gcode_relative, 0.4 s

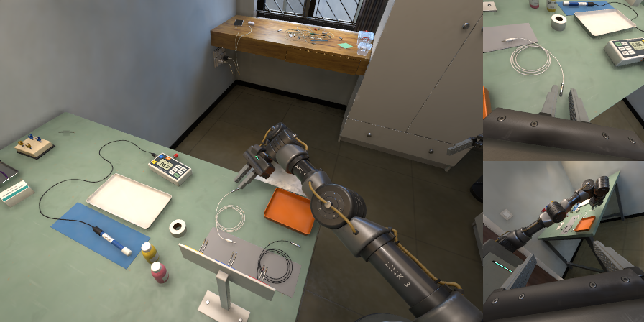R 460 -88 226, -3 97 -22, 94 -5 -34, 110. L 706 494 34, -17 72 -67, 97 22 0, 22. Camera 213 646 675, 66 -21 -72, -29 -96 2

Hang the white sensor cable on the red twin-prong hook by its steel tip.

T2 G91 G1 X-1.2 Y1.6 Z-1.7 A0.0 B0.0 C0.0 S13.5
